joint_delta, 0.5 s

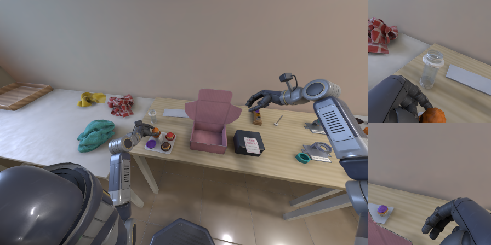R joints 33 77 -56 62 82 -68 23, 664 -133 215, -8 57 -82, 99 13 0, 26, tips 15 26 124, 23 67 125, 6 67 125, -10 40 66, -21 39 59. L joints 85 5 -55 110 29 -58 37, 508 332 46, 58 -50 -64, -65 -76 0, 21, tips 15 -22 124, 15 -71 125, 6 -45 65, -10 -42 58, -22 -41 53. Torso joints 514. Base. Camera 112 25 578, 68 22 -70, 31 -95 0

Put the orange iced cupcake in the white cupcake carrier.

R500500500500500500500501t500500500i500500500m500499500r500500500l501500501 L505478505481504520467485t500495499i501507499m500500500r500500500l500500500 B500500500
